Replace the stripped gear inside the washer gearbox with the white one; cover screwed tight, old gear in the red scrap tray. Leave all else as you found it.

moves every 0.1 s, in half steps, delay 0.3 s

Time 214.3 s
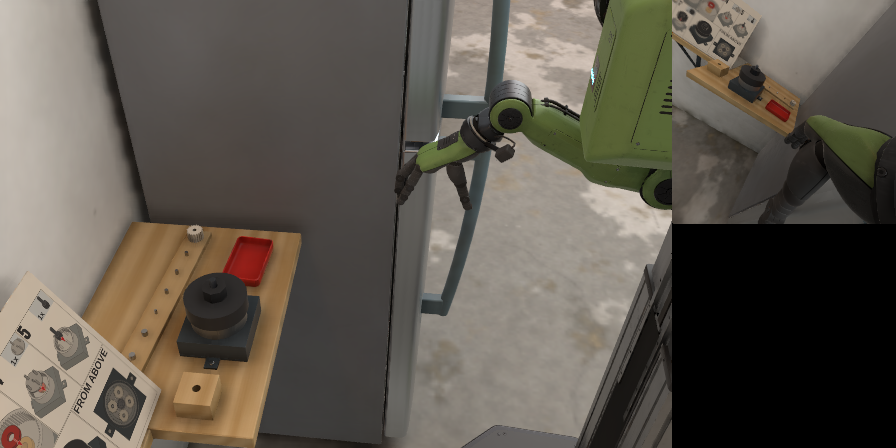C540 R543694494500600500402500518096t515488623i521606624m504606625r487607622e634670481

hold
Rm500498500
Ri498500500m500481499r500489501
Ri496500500m500456485r500458494
Ri495500500m502445462r502437467
Rm502459456r503449447
Ri498500500m502482469r502477457
Rr501496479
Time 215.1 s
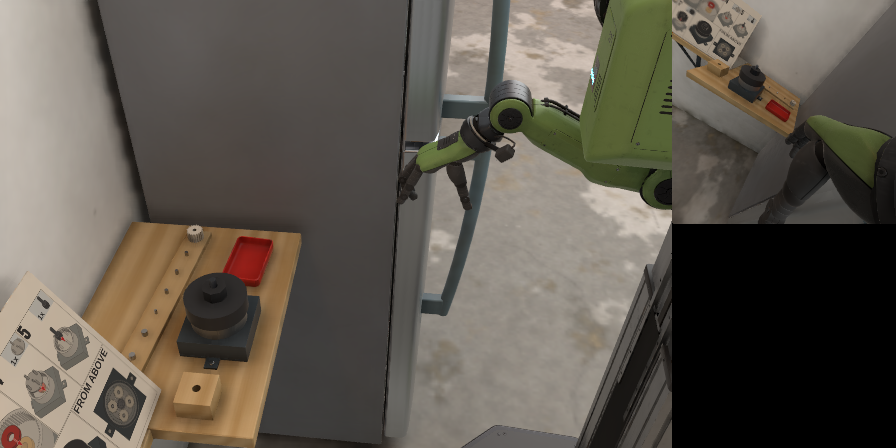C540 R543694494500600500402500518076t515488623i517605624m505553600r488551603e634670481

Rm500499494r500499493
Rm500500495r500500495
B500500505
Rr500501498 B502500517
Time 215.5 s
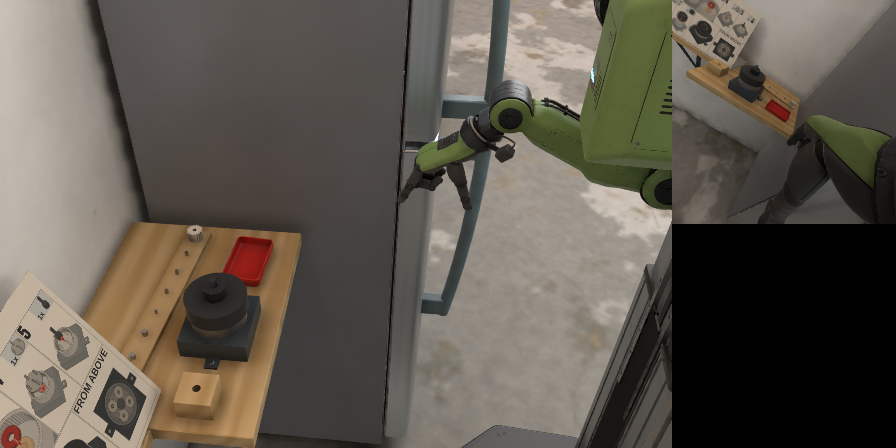C540 R543694494500600500402500518072t515488623i516605624m506544577r490539569e634670481

B503500535
R497500499 B505500551
R496500498 B505500562
B506500570
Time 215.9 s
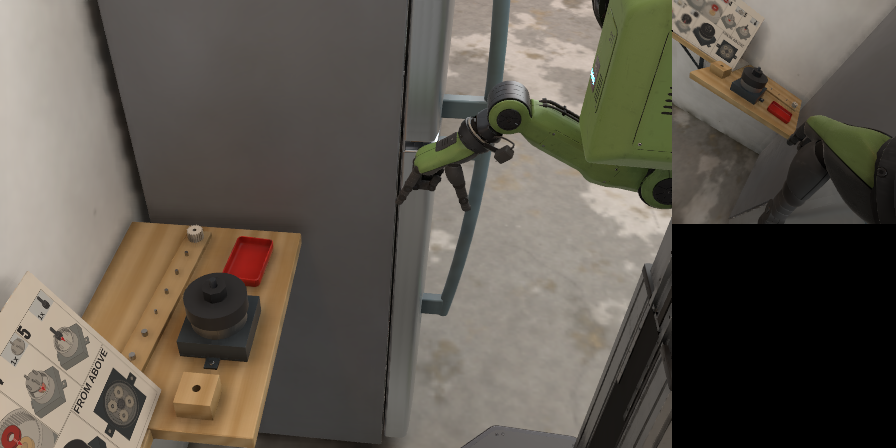C540 R540694491500600500401500514072t515488623i516605624m506544574r490540566e632670482

B506500572
B506500569
B506500560
B505500548
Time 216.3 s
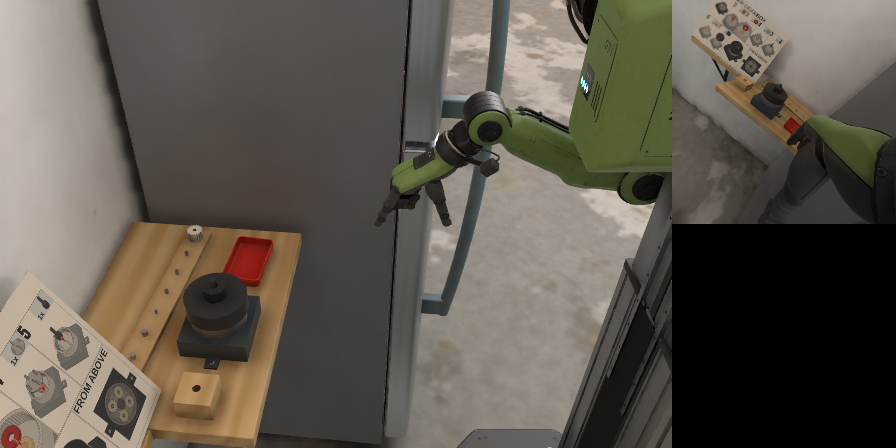C540 R529694476500600500400500495072t515488623i516605624m506544574r490540566e622670484

B503500533
B501500516
R504500502
hold
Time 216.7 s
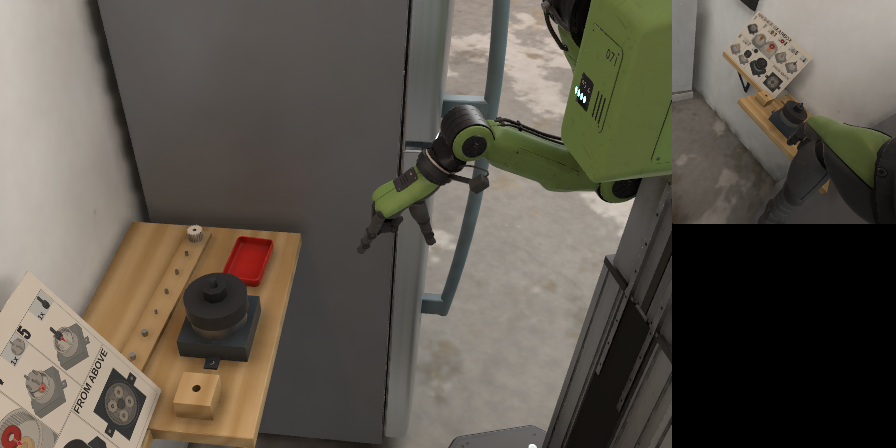C540 R523694464500600500402500480072t515488623i516605624m506544574r490540566e614670485

hold
hold
hold
R499500498
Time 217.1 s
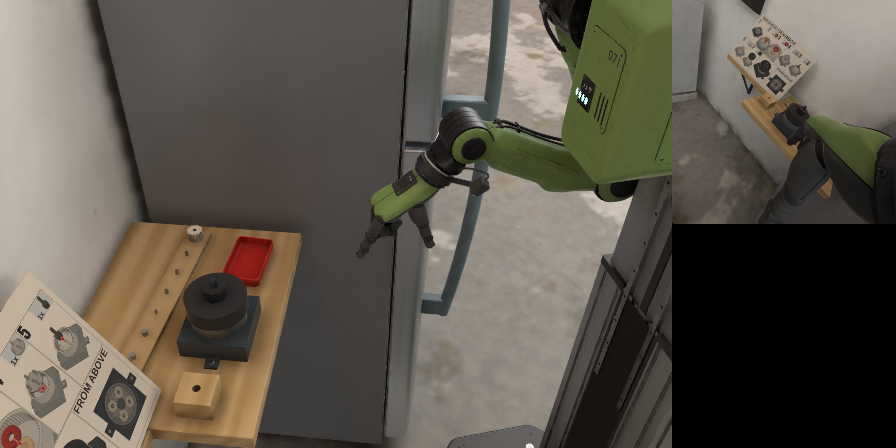C540 R524694464500600500402500480072t515488623i516605624m506544574r490540566e613670486

hold
hold
R500504500
R500516500e500516500
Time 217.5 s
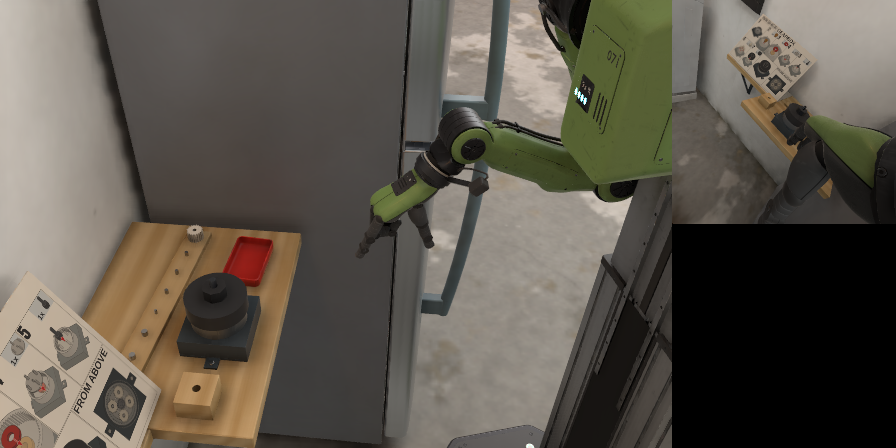C540 R523694464500600500402500480072t515488623i516605624m506544574r490540566e613670486

R500534500e500534500
R500548500e501544502
R500550500e503542501
R500548500e503542501
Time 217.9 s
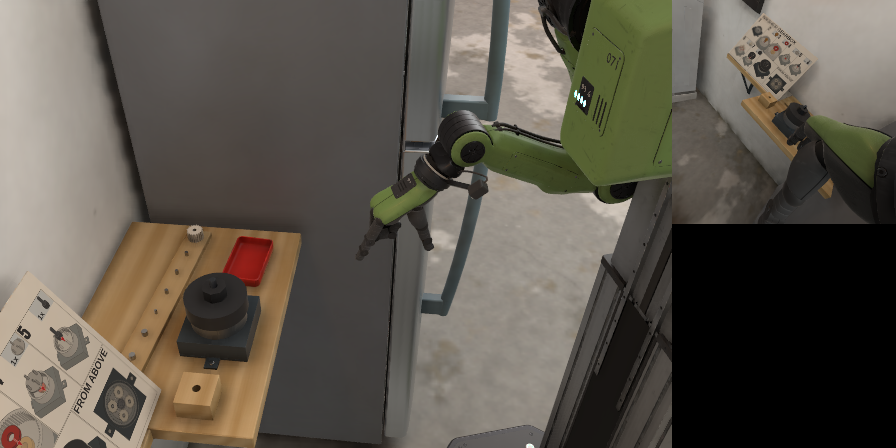C540 R523698463500600500402500480072t515488623i516605624m506544574r490540566e614673486

R502536499e497544499
R500518500e494532499
R500504500
hold
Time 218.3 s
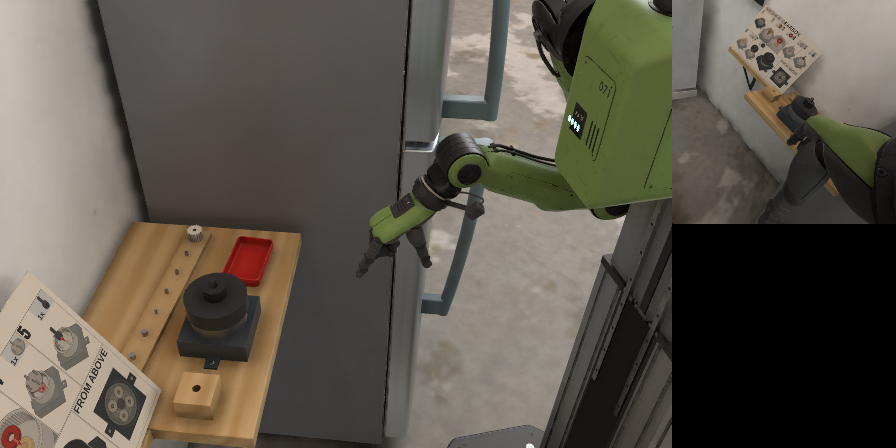C540 R523707464500600500402500480072t515488623i516605624m506544574r490540566e614682486

hold
hold
R486504497t500503501i500497501
R468508496t500511501i500489501
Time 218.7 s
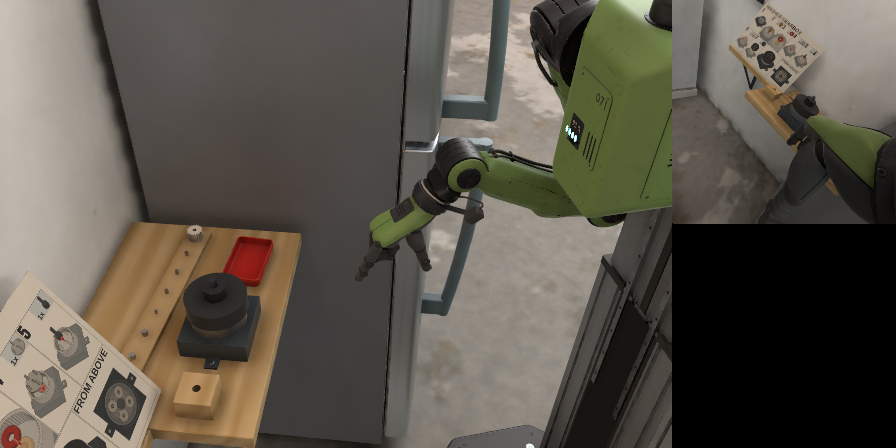C540 R523708464500600500402500480072t515488623i516605624m506544574r490540566e613684486

R438510492501498502500t500511501i500489501
R412512488503498501500t500512500i500487500
R387508488503498501500t500511500i500487500
R374500487504500502500t500513500i500489500
R370488488t500512500i500489500m500500499r500500499
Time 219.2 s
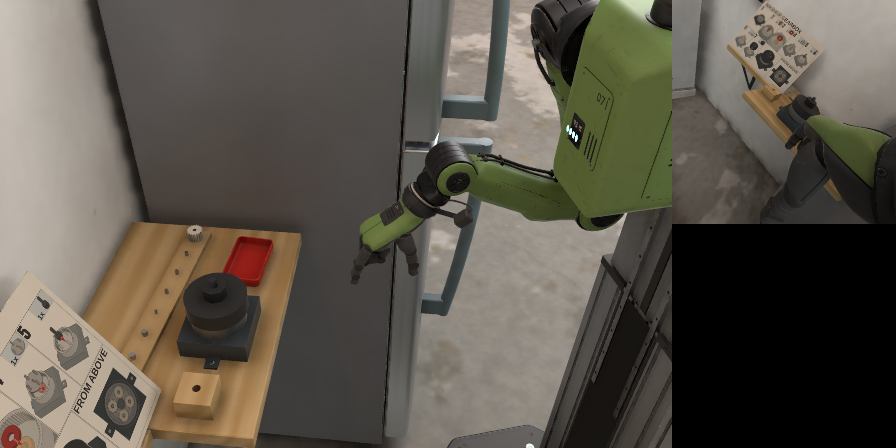C540 R515709462499600500402499479056t515498624i516594625m506544574r490540566e601688484

R368478489502500503500t500503500i500497500m501500500r501500500
R372466491502500503500t500507500i500491500r500500499
R375458492502500503500t500499500i500502500m500500501r500500501
R381448493502500503500
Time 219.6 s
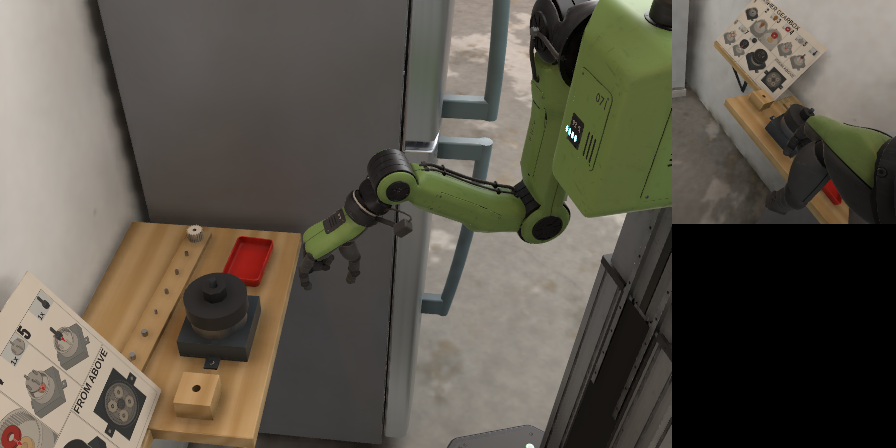C540 R489709459499600503402500479034t515513624i516580625m506544574r490540566e574689480

R385440495502500503500
R391436498502502503500t500499500
R401446498
R435492501
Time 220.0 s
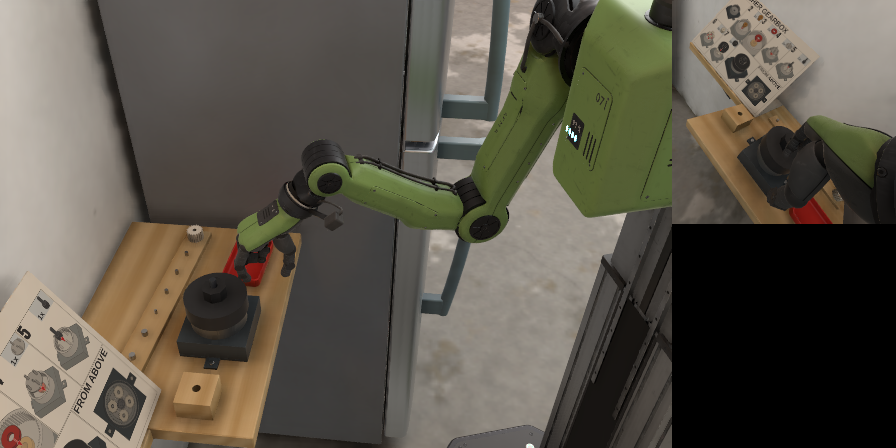C540 R464700457497600505402498479035t515513624i516580625m506544575r490540566e549682476

R470538502
R496550501
R503534501
R503516501
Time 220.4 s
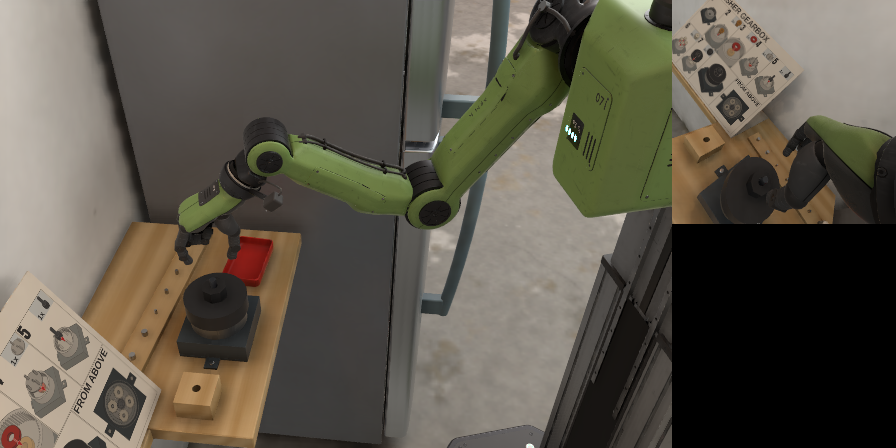C540 R446694456497600506402498480036t515512624i516581625m506544575r490540566e536675475

hold
hold
hold
hold
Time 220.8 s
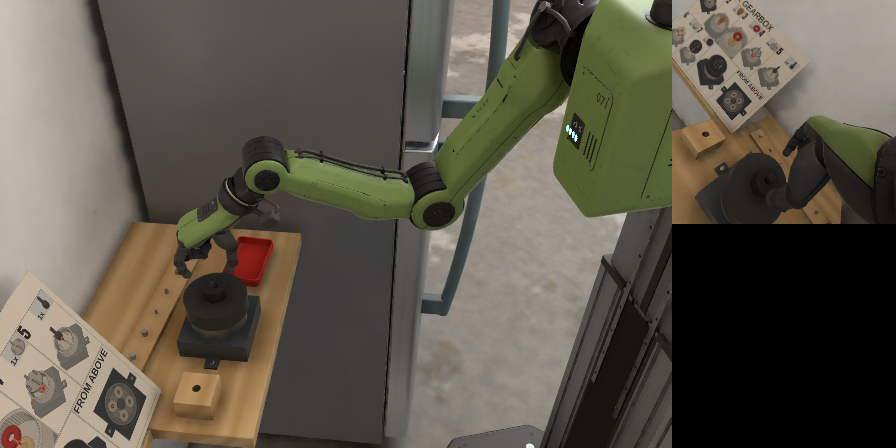C540 R446700456496600506402498480036t515512624i516581625m506544575r490540566e538677475

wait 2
R500504500494508502500t500504500i500497500
R501510502485520503500t501515498i501485498m500500498r500500498
R503518505475534505500t500504500i500496500m500500499r500500499
R505524507463544506500t501516498i501485498m500500498r500500498
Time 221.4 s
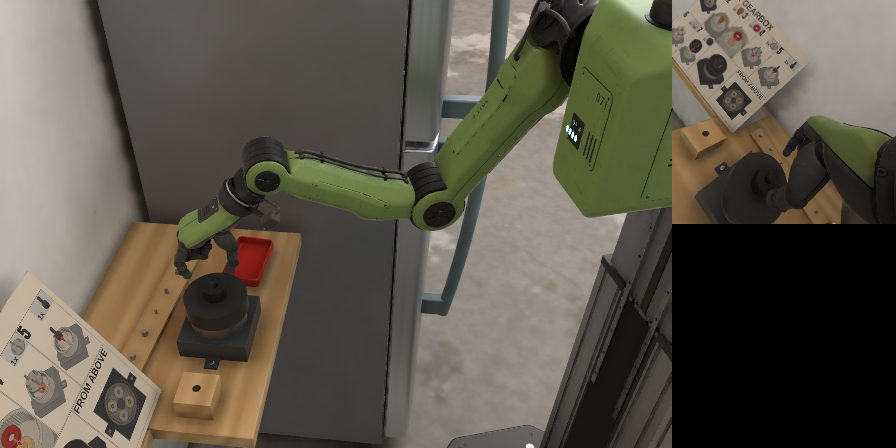C540 R446700456496600505402497481035t515512624i516581625m506544575r490540566e539677475

R506528505457550508500t499495501i499506501m500500501r500500501
R507530507454552507500
R507530507457546508500
R506526505460540508500
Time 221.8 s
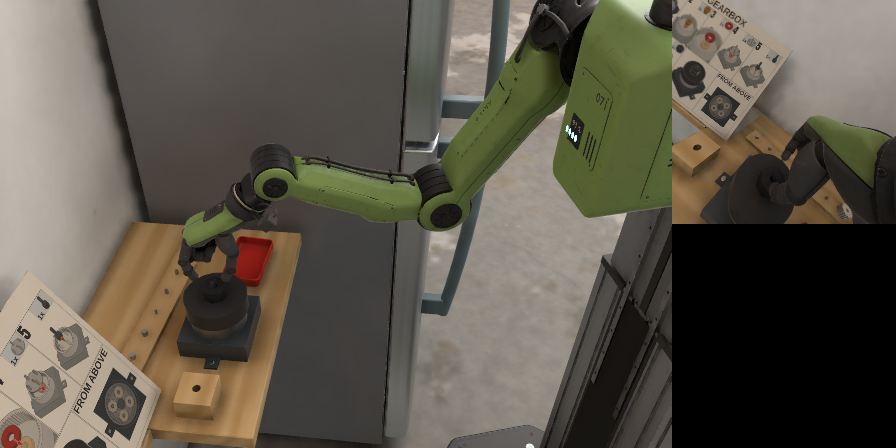C540 R447704456492599486401493507016t516525624i516568624m506544573r490540565e544680478

R505518504470530506500
R504512502481518504500
R501506502491508501500
hold
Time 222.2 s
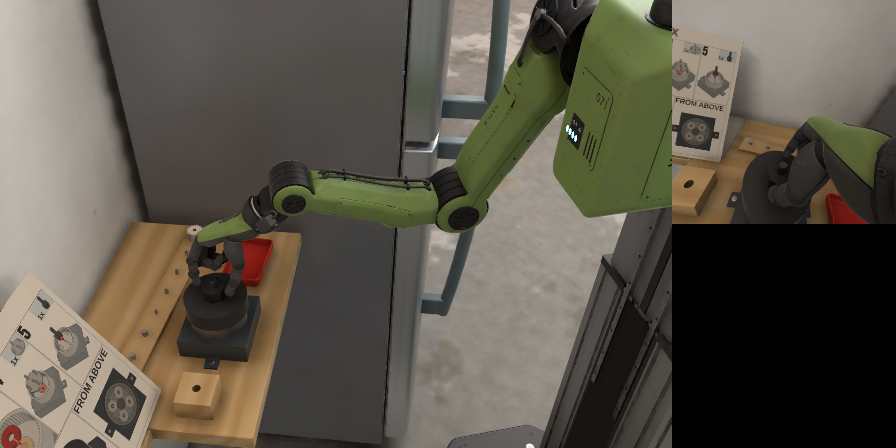C540 R448709456479590462408495539029t515517625i515577625m506544574r490540566e552683481

hold
R500500500500500500500
Rt500506500i500496500
Rt500507500i500495500
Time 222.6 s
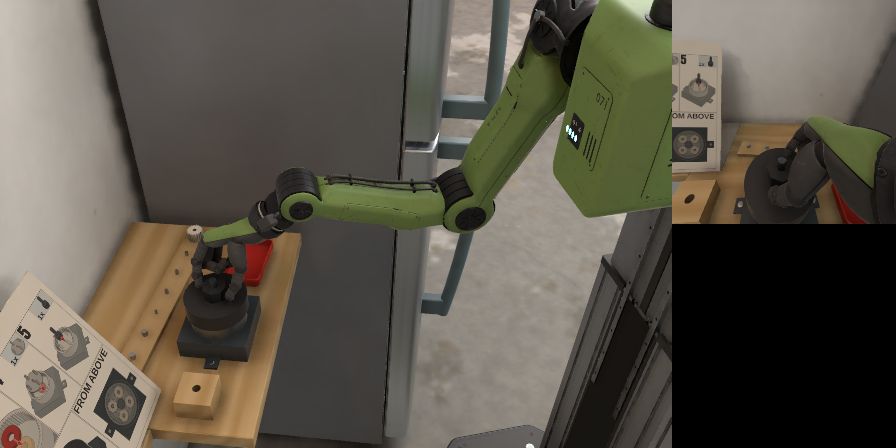C540 R448710457476588458411497545029t515517625i515577625m506544574r490540566e553684482

Ri500495500
Rt500501500i500495500
Ri500495500
Rt501508498i501493499m500500499r500500499
Rt501517496i501486497m500500497r500500497
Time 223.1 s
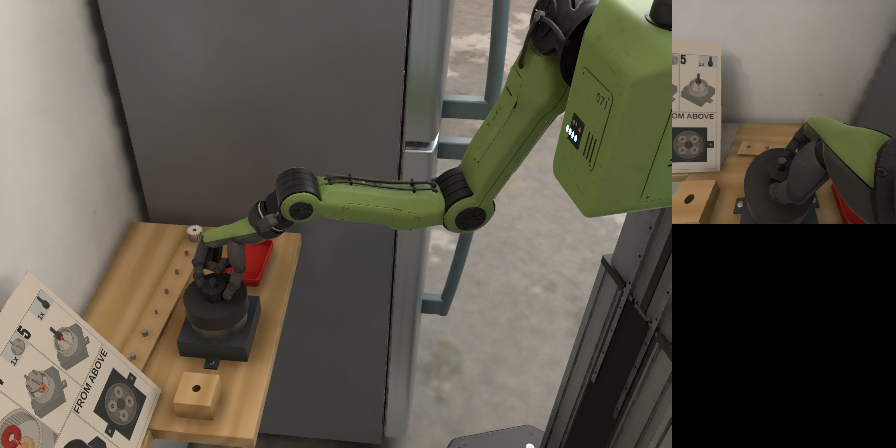C540 R448710457476588458411497545022t515521625i515573626m506544574r490540566e553684482

Rt502524493i503480494
Rm500500497r500500497
R499498498508492497500t502523494i503479494m500500497r500500497
R497496495517484493500m500500497
R495496493526474489500m500500497r500500497
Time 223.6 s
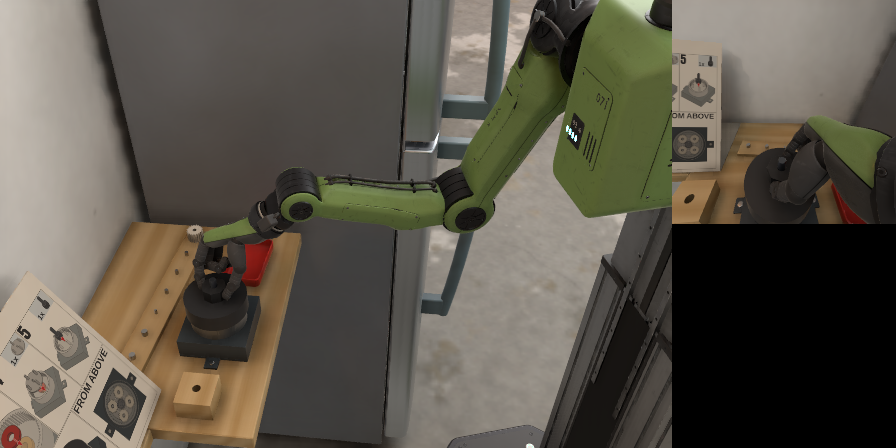C540 R448710457476588458411497545020t515523624i516571625m506544571r490540563e553684482

R495496493531468488500
R496496491532464490500t498523493m500500497r500501497
R496496491533462492500
R498496490533460494500t494523494m500500497r500501498
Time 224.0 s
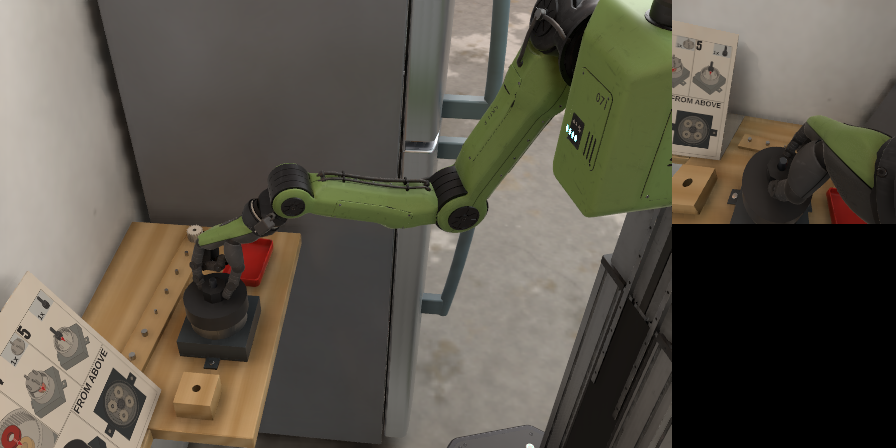C540 R448710457489596473404497527020t520523625i515570625m506544567r490540559e548682480

R498498490529460497500
R499498488523466498500t492523493m500501498r500501499
R499498491518474497500
R500500493
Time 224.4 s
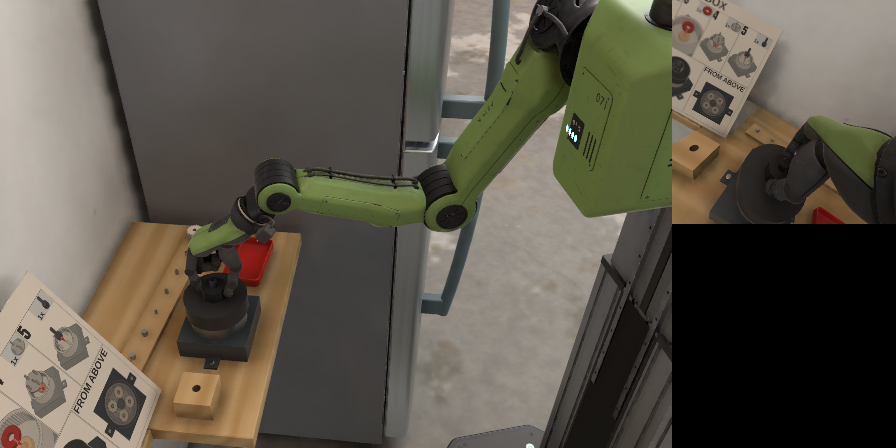C540 R447710457496599490400496503020t521523625i515570625m506544564r490542557e543680478

hold
Rt500523494r500501499
hold
Rt504523494
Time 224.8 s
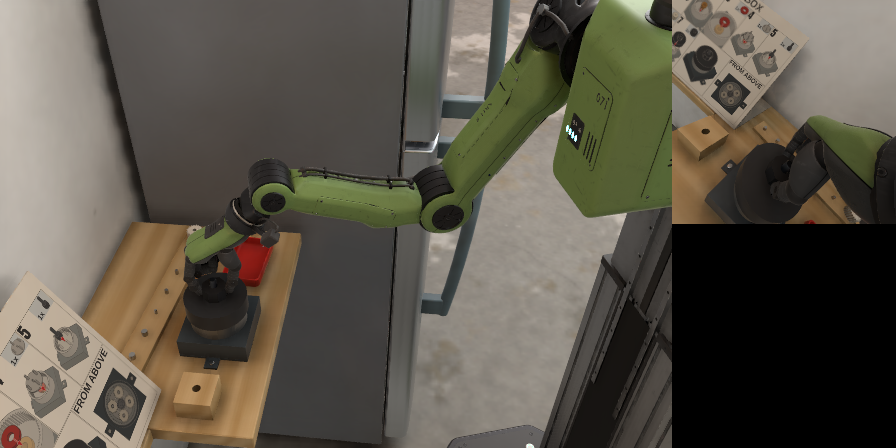C540 R447710456498600498400497491020t512523624i516571625m506545563r490542557e542679476

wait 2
Rt502512498i501489498
Rt499500500i500499500
Rt500499500i500501500
Rt500498500i500503500
Rt500497500i500504500
Rt500497500
Rt501496500i500501500m500500501r500499501
Rt502498500i500501500m500499505r500498505
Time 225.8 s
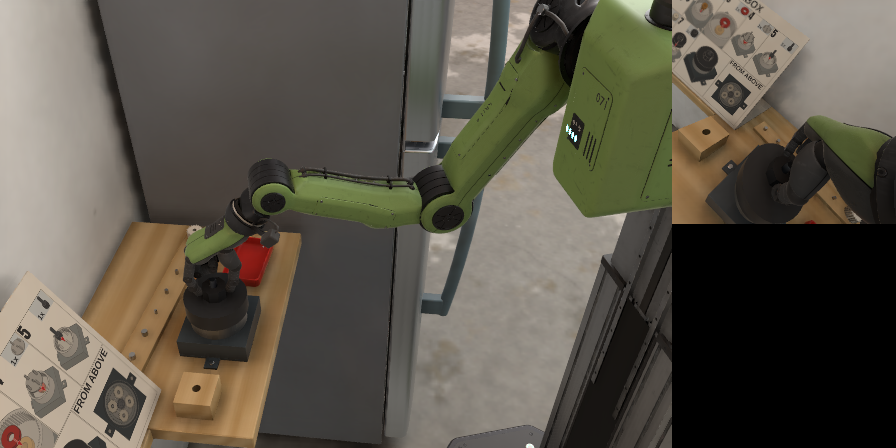C540 R447710456498600497400498491025t512520624i516574625m506545563r490543556e542679476

R501498504503498498500t502493500i499507500m500498507r500497506
R498496511508494490500t502490500i499511500m500499507r500498507
R497494517513492484500m500500506r500499505
R495494521514490478500t501495500r500500504
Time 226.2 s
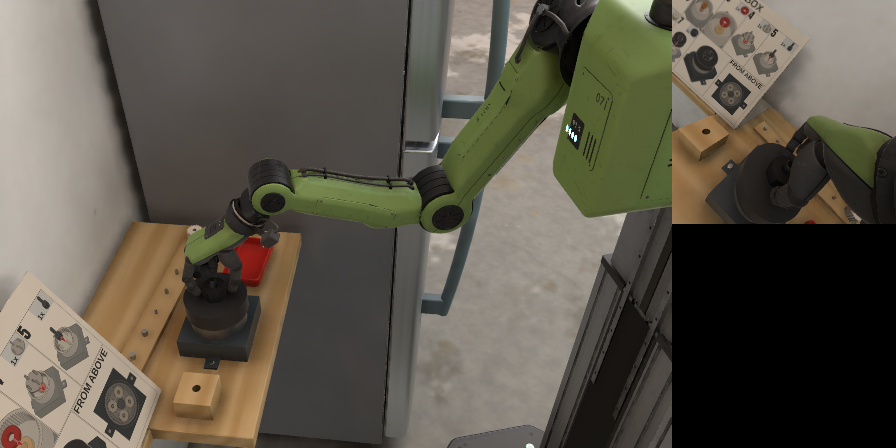C540 R447710456498600498400498491029t513516624i516576625m506544566r490542559e542679476

R498500518514492481500
R498506511506494488500t501500500m500500501
R498510501502496496500
R499506491502496499500
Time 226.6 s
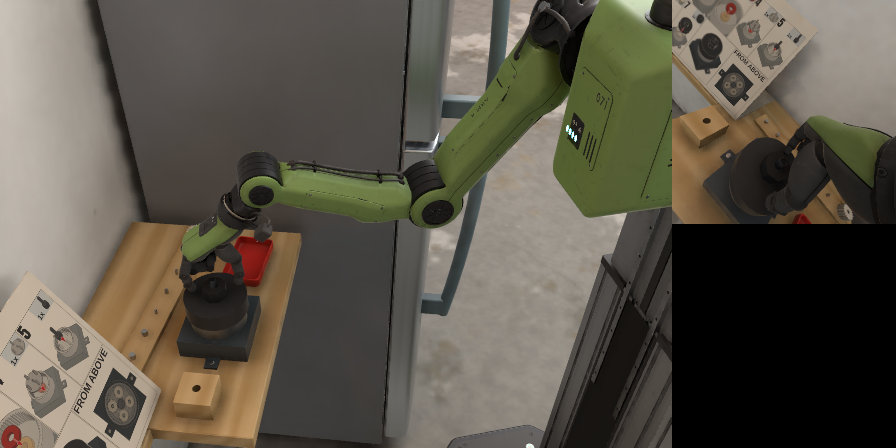C540 R447709460511599508402512485043t514507624i515586625m506544573r490540565e535674476

R500506478500492500500
R502506464499486498500
R516506457501482497500
R536506453501480497500i501501500
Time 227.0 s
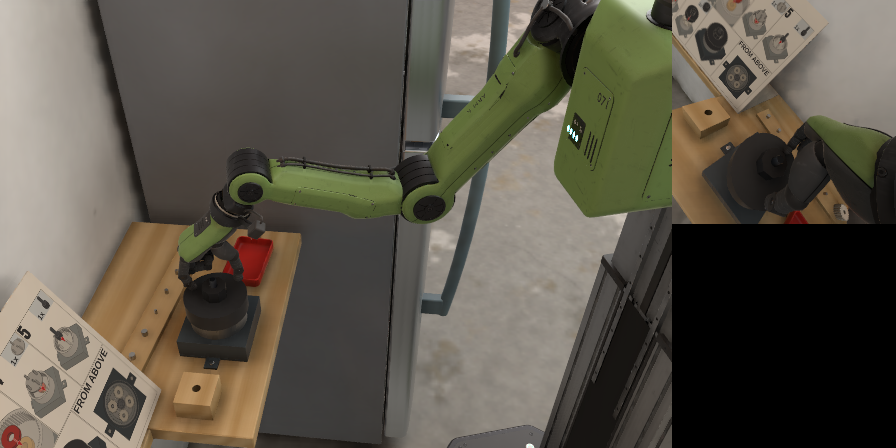C540 R447710460512599509402513483043t515507624i514586625m506543574r490540566e534674475

R554506462499482498500
R567506480499488498500
R568506504501496497500i501497500
R565506523501506497500
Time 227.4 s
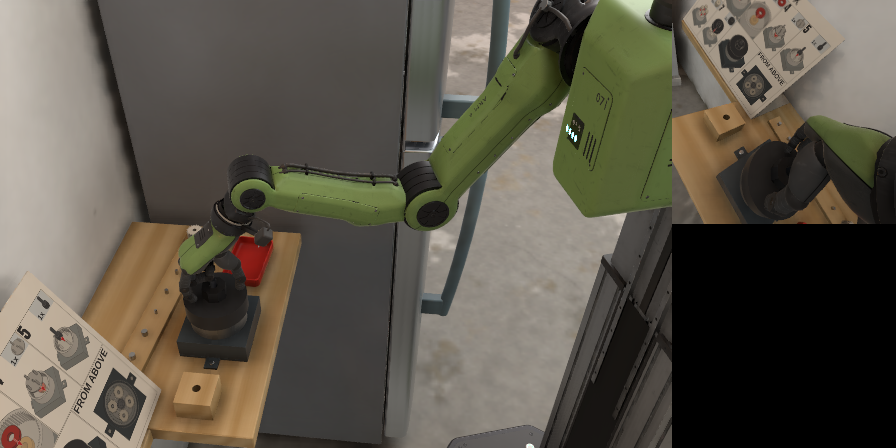C540 R453709451510599511406513470044t515507624i515589625m506543574r490540566e538676471

R550506543501516497500i501495501
R532504556501524497500i500496501
R505504560501528497500
R479506558501528497500i499498500
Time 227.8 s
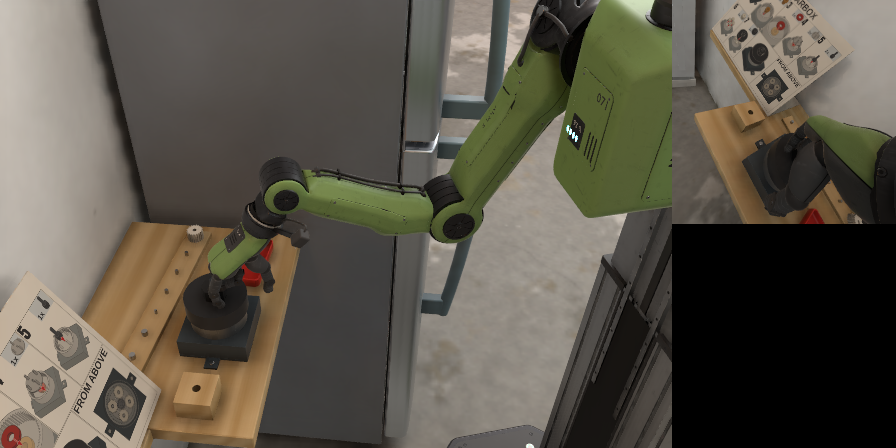C540 R465709455510599510405512472043t515507624i516587625m506543574r490540566e549682474

R457506547501522497500
R441506531501516497500
R436504510501506497500i499502500
R434504490502496499500i500505500
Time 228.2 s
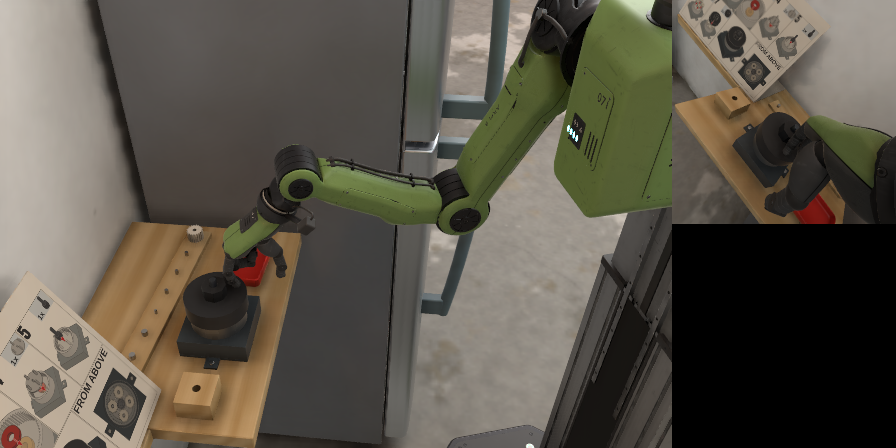C540 R462709465512599508401513489041t515507624i516583626m506543574r490540566e547681481

R446504467500486500500i500506500
R461504451500480500500i500507500
R487504443500478500500i500507500
R511504442500476500500i500507500
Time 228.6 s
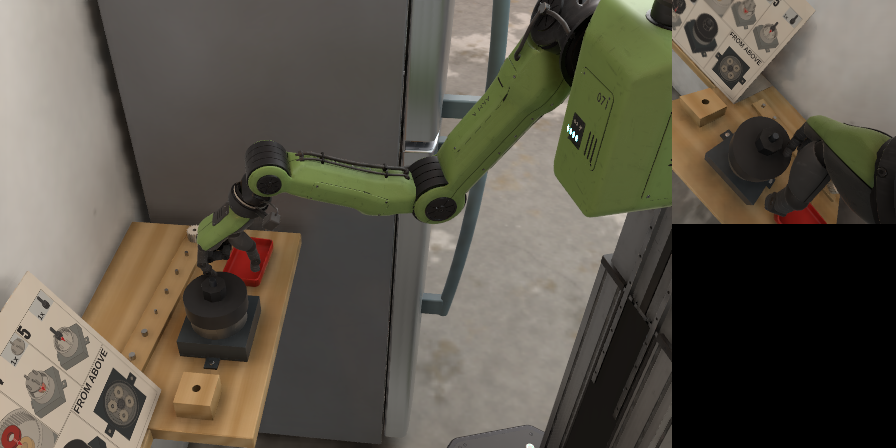C540 R449709463512599509402513488040t515508624i515582625m506543574r490540566e536675478

R532504448499478498500
R550504460499482498500
R563504478499488498500i501502500
R569504501501496497500
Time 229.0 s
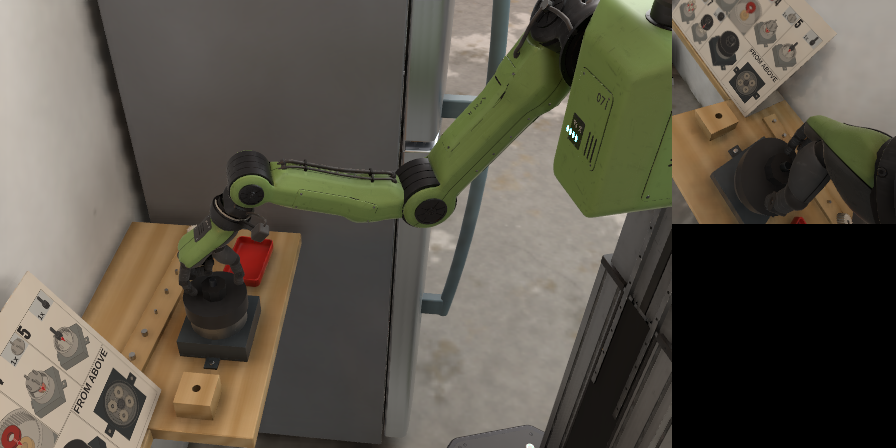C540 R449709454511599510404513474043t515507624i514587625m506543574r490540566e536675472

R563504524501506497500i502497500
R550504543499516498500i501495500
R528504554499524498500i501495500
R505504560501528497500i500495500
